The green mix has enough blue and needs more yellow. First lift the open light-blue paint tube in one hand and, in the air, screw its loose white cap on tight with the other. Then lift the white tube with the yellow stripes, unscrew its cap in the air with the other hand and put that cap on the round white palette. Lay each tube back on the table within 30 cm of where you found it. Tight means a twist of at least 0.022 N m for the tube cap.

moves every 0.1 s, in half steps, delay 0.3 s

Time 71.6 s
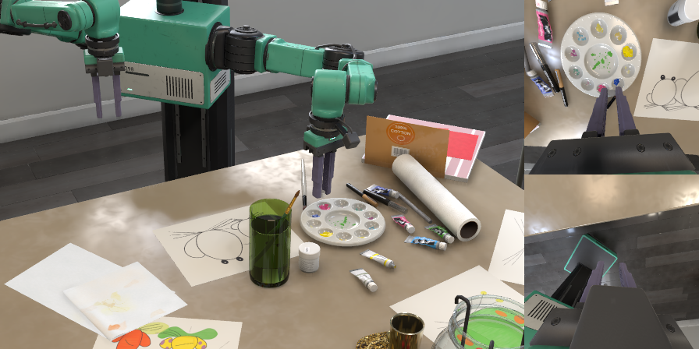C530 R421712672500600500402500478028e363669713 L537734628499600501424499435014e548692698

L500522500
L499506502500500500500
hold
hold
L498510499
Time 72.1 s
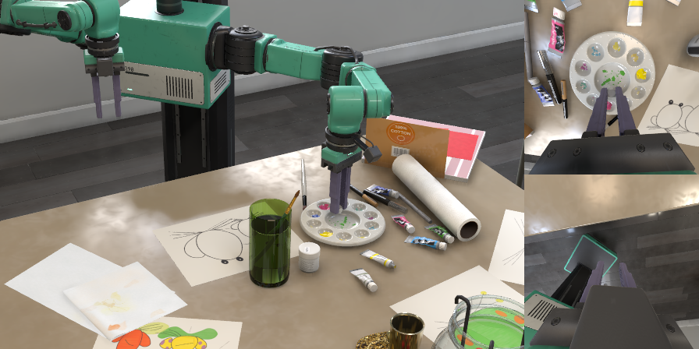C530 R421712672500600500402500478028e363669713 L543740625500600500431500428014e547693697

L498524496500502500500
L498524496
L498518499498500499510
L499508502498500499507
hold
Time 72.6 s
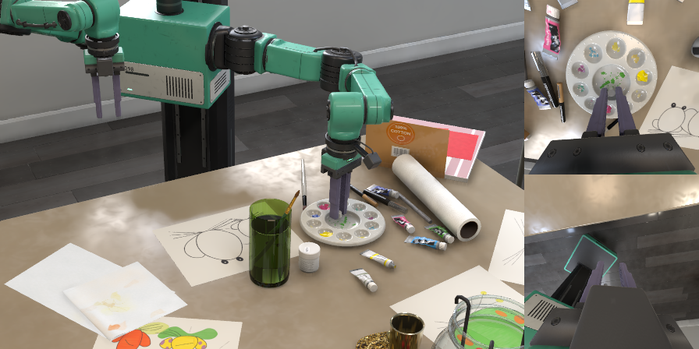C530 R421712672500600500402500478028e363669713 L543744625500600501430500428014e547693696

hold
hold
hold
L498476503
L498448503500500500507
L494420510
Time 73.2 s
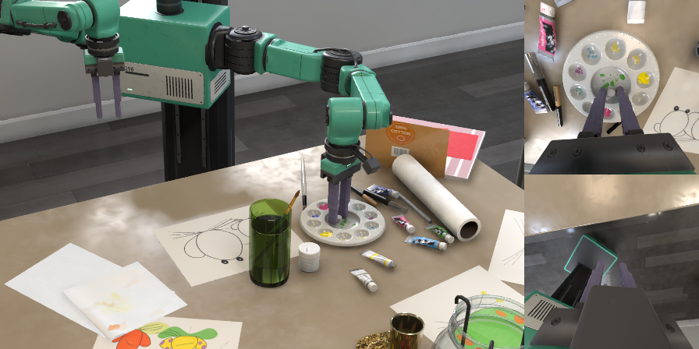C530 R421712672500600500402500478028e363669713 L543746625500600500430500428021e547694696

L489406519500500500522
L489422522
L490448520
L492460518
L492462518
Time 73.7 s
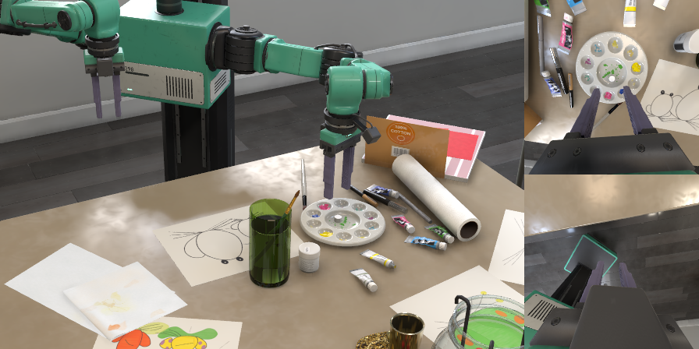C530 R421712672500600500402500478028e363669713 L542728627500600499430500428043e546691696

L489462519500500500506e499486502
L487464518e499480502
L491466515e499474506
L495472513e499468509
L497484510e500476507
